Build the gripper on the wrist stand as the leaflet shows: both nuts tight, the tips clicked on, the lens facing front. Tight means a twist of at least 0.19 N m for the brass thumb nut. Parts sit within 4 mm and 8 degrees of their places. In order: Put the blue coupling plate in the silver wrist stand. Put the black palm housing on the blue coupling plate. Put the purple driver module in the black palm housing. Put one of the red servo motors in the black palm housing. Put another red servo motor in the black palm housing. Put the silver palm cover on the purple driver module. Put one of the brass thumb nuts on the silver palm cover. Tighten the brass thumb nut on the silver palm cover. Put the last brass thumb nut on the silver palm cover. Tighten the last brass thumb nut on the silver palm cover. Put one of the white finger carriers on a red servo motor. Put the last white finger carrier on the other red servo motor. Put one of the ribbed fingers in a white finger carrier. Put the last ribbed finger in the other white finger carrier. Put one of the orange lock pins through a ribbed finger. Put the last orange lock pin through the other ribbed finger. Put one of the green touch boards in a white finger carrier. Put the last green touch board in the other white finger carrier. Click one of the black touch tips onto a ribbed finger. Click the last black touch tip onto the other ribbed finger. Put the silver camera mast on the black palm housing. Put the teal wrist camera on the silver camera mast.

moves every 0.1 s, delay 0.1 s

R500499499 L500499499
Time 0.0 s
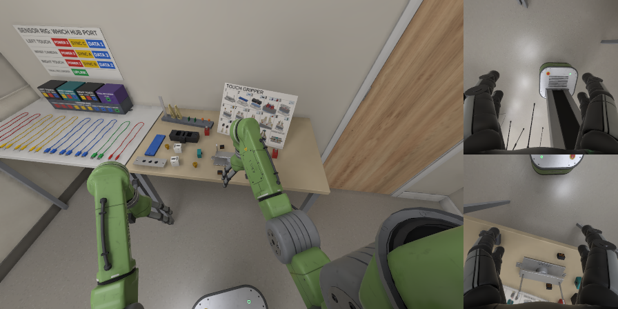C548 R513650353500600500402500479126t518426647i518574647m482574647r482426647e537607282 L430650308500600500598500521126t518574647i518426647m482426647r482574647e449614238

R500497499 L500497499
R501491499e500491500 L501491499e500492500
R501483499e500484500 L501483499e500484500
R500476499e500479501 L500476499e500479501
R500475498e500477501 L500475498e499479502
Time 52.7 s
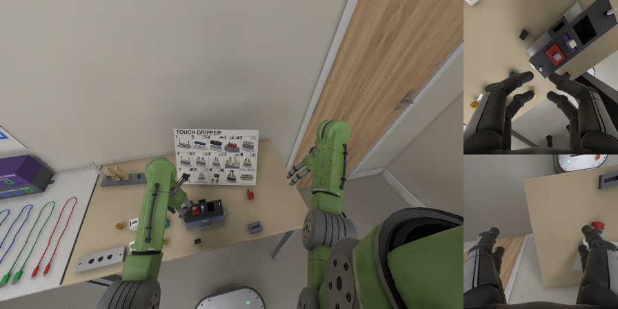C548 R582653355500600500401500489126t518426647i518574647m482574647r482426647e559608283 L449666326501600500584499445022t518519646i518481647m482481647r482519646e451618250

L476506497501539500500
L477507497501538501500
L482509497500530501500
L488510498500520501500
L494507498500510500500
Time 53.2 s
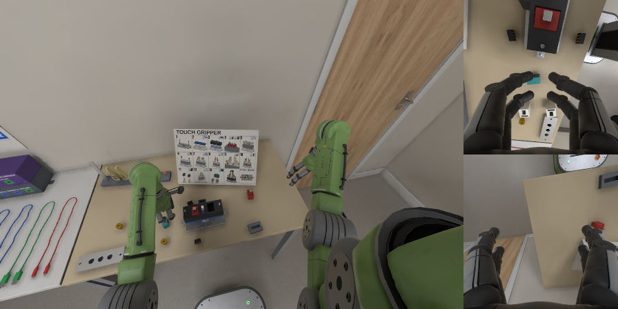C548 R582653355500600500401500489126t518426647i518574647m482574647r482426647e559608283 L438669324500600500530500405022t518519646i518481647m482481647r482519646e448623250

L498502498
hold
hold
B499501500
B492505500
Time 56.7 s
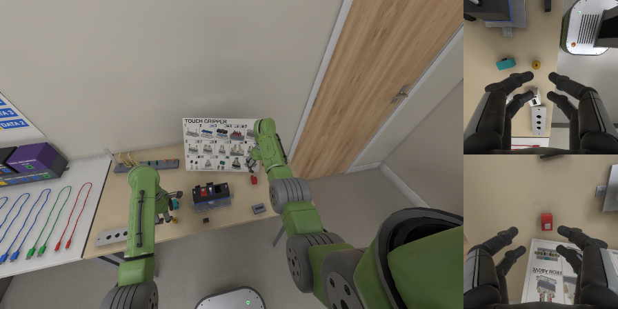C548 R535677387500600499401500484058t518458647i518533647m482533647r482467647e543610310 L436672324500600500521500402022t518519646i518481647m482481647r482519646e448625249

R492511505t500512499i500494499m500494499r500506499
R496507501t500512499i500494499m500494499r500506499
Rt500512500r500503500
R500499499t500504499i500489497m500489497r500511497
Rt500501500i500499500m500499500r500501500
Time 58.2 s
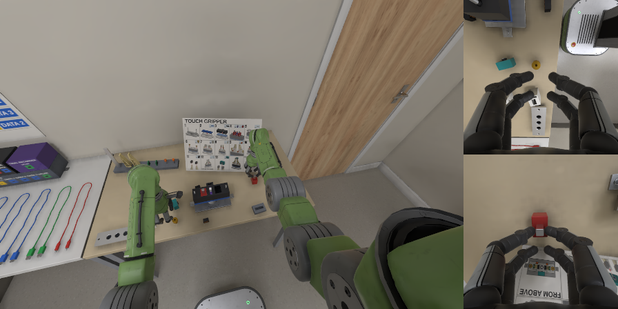C548 R532690389500600500401500484016t518483646i518515647m482512646r482488646e541613313 L436672324500600500521500402022t518519646i518481647m482481647r482519646e448625249

R500499498i500501500m500495500r500505500
Rm500495500r500505500
Rt500504499i500493498m500494498r500506498
Rt500513495i500481492m500483491r500517491
Rt500504501i500496501m500497500r500503500
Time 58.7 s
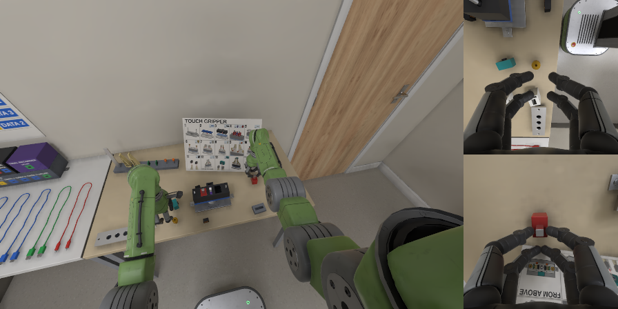C548 R532690389500600500401500484013t518484646i518513645m482506647r482494647e541613313 L436672324500600500521500402022t518519646i518481647m482481647r482519646e448625249

Rt500499501i500501501m500497499r500503499
Rt500507497i500489495m500485492r500515492
Rt500516492i500476487m500473484r500527484
R500498499t500519490i500473484m500469480r500531480
R500493499
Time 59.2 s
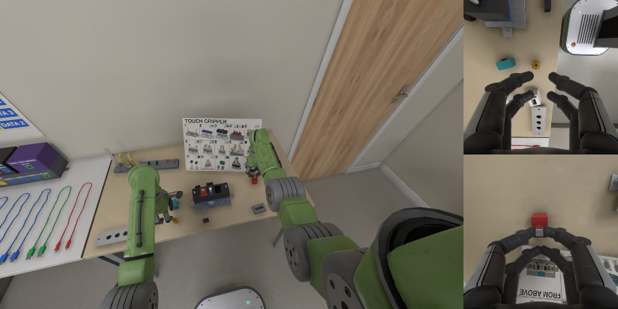C548 R532690389500600500401500484006t518487645i518510645m482505646r482495646e541613313 L436672324500600500521500402022t518519646i518481647m482481647r482519646e448625249

R500488498t500519490i500473485m500469480r500531480
R500486498
R500487499
R500492499
hold
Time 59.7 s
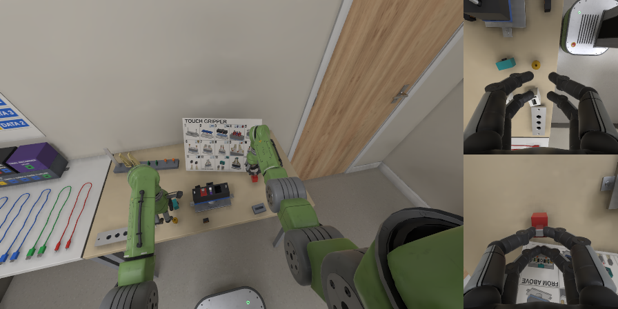C548 R532685389500600501401500484006t518488645i518509645m482505646r482495646e541613312 L436672324500600500521500402022t518519646i518481647m482481647r482519646e448625249

hold
hold
hold
hold
R500499497
hold
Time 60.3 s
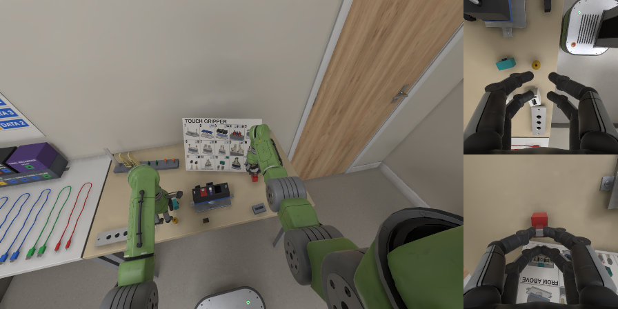C548 R532685389500600500401500484006t518488645i518509645m482505646r482495646e541612312 L436672324500600500521500402022t518519646i518481647m482481647r482519646e448625249

hold
hold
R500487498
R498475497
R491464494
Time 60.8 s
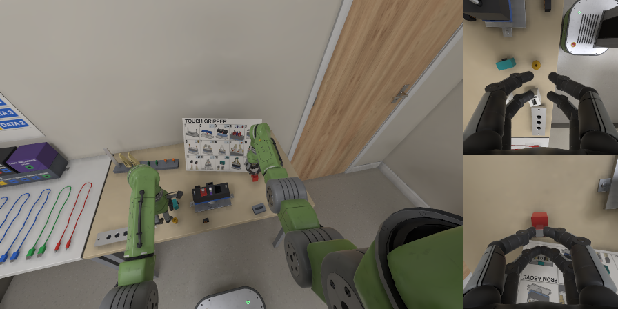C548 R532681388500600501401500484006t518488645i518509645m482505646r482495646e541612311 L436672324500600500521500402022t518519646i518481647m482481647r482519646e448625249

R483459489500499499500
R473462484
R464469479499499500500
R459477477499498500500
R457483476
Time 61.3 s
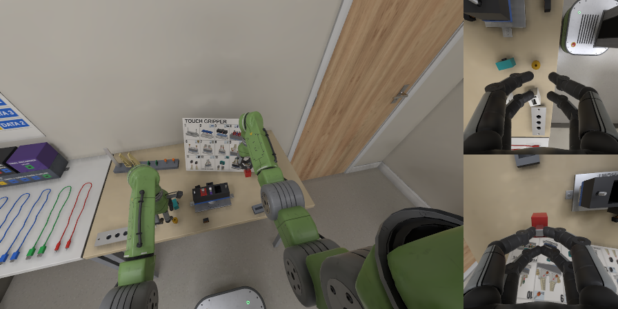C548 R519663381500600501402500482006t518488645i518509645m482505646r482495646e536609306 L436672324500600500521500402022t518519646i518481647m482481647r482519646e448625249

R456487474499499500500e482495488 Le500501501
R456490474499498500500
R456493474
R457496475500499501500
R464503478500499501500
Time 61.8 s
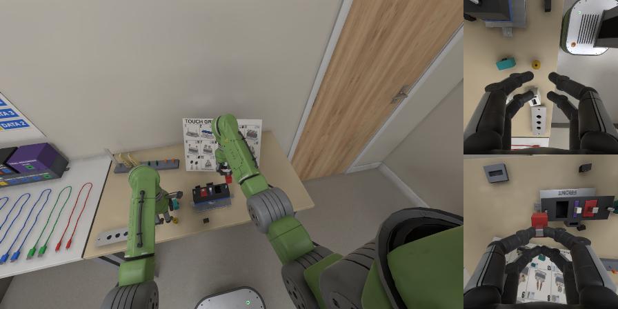C548 R495658368501600501402501479006t518488645i518509645m482505646r482495646e527609299 L436672324500600500521500402022t518519646i518481647m482481647r482519646e448625249

R472509483
R484515490499499500500
R496518497
R501512499
hold
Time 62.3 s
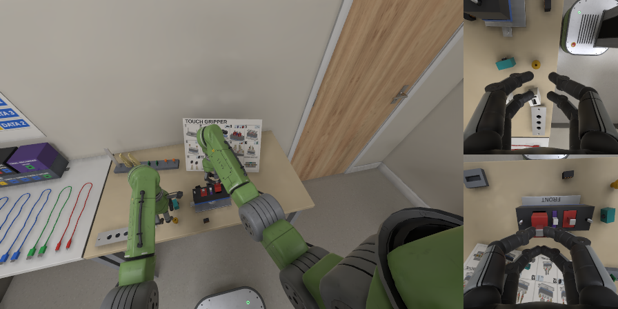C548 R485665362501600500402501478006t518488645i518509645m482505646r482495646e522612296 L436672324500600500521500402022t518519646i518481647m482481647r482519646e449625249

hold
hold
R501501499501500500500
R501503499
R501504499
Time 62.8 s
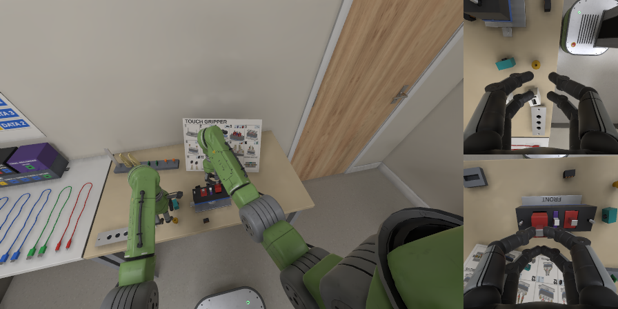C548 R485666362501600501402501478006t518488645i518509645m482505646r482495646e522614295 L436672324500600500521500402022t518519646i518481647m482481647r482519646e448625249

R501503499
R501502499
R501502499
hold
hold
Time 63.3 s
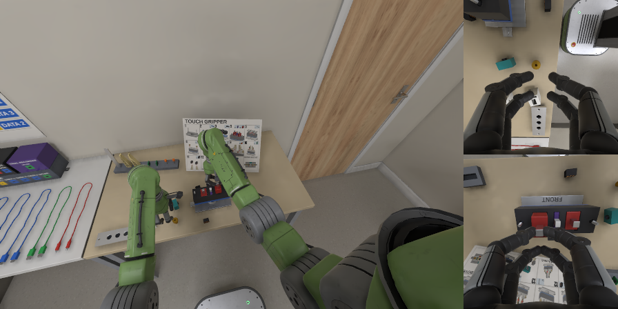C548 R485668362501600501402501478006t518488645i518509645m482505646r482495646e523615295 L436672324500600500521500402022t518519646i518481647m482481647r482519646e448625249

hold
R501505499
R501510498
R500512498
R500512499
R501512499
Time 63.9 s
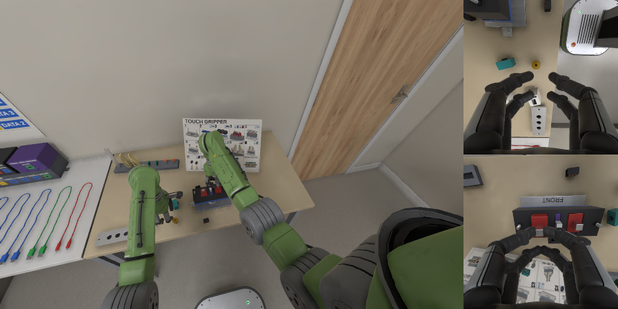C548 R485672362501600501402501478006t518488645i518509645m482505646r482495646e523616294 L436672324500600500521500402022t518519646i518481647m482481647r482519646e448625249

R501510499
R500505499
hold
hold
hold
